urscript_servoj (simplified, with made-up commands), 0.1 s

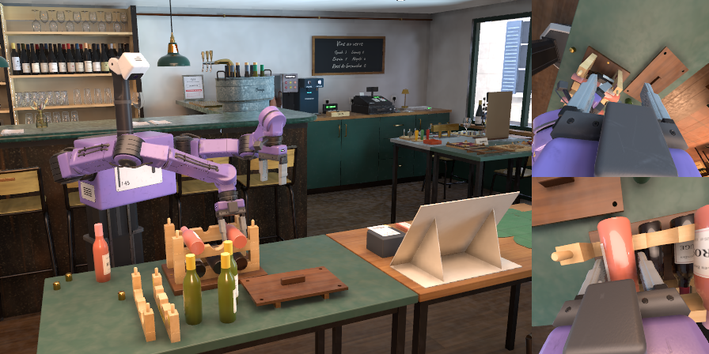R joints 109 -15 59 67 75 83 -101, 536 109 939, 35 -15 -93, -40 -91 0, 61. L joints 90 39 116 75 -32 -153 -171, 580 260 1120, 0 0 -100, 100 0 0, 80. Torso joints 761. Base. Camera 1741 -942 1507, -69 69 -22, 71 70 -2
right: servoj([1.8969, -0.2594, 1.0349, 1.1760, 1.3143, 1.4479, -1.7605])
right: rq_move(90)
left: servoj([1.5781, 0.6836, 2.0173, 1.3107, -0.5586, -2.6786, -2.9837])
left: rq_move(39)
set_torso([0.761])
set_base([0.000, 0.000, 0.0000])

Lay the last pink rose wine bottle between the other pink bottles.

right: servoj([1.9928, -0.1936, 1.0832, 1.2407, 1.3577, 1.5110, -1.8241])
left: servoj([1.5808, 0.6877, 2.0067, 1.3247, -0.5522, -2.6574, -2.9482])
set_base([0.000, 0.000, -0.0002])
